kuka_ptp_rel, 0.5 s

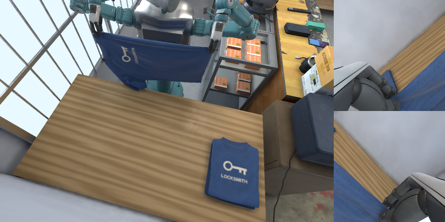R joints 153 72 -84 123 101 -101 52, 385 -306 408, 9 0 -100, 100 0 9, 1, tips 14 35 125, 22 51 126, 3 51 128. L joints 145 71 -74 123 100 -104 53, 383 304 407, 9 0 -100, -100 0 -9, 0, tips 15 -35 125, 22 -50 126, 6 -50 125. Torso joints 228. Base. Camera 1152 172 1045, -49 -5 -87, -17 98 4

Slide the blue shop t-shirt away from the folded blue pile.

R: PTP_REL {A1 0.13, A2 0.07, A3 0.08, A4 0.12, A5 0.12, A6 -0.10, A7 0.07}
R: GRIP(0.0)
L: PTP_REL {A1 0.12, A2 0.07, A3 0.09, A4 0.12, A5 0.13, A6 -0.09, A7 0.07}
SET_base({forward 1.7, left 1.0, turn_left -0.02})
